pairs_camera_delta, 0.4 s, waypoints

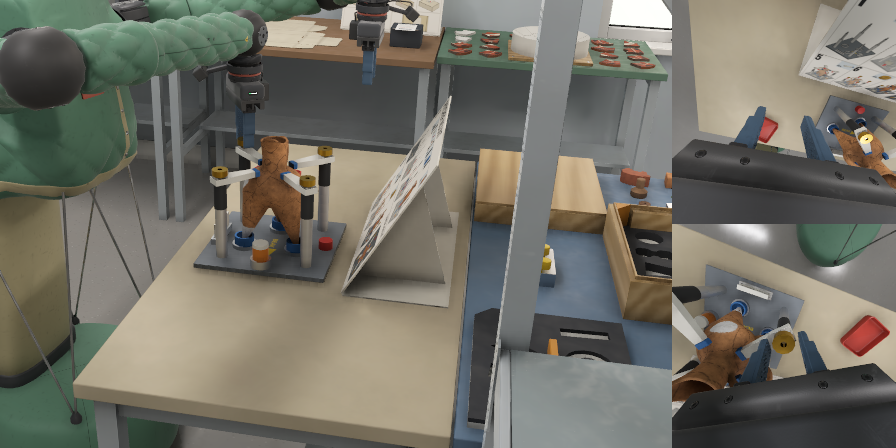R -181 -172 1684, -4 91 42, -37 -40 84, 39. L 71 -319 1813, -4 91 42, -14 41 -90, 50. Camera 752, 3 -91 -42

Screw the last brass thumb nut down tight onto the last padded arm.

R: position x=+0 y=+0 z=+0 rotation rx=+0.6 ry=-12.5 rz=-5.8 grip=-39 | L: position x=+0 y=+0 z=+0
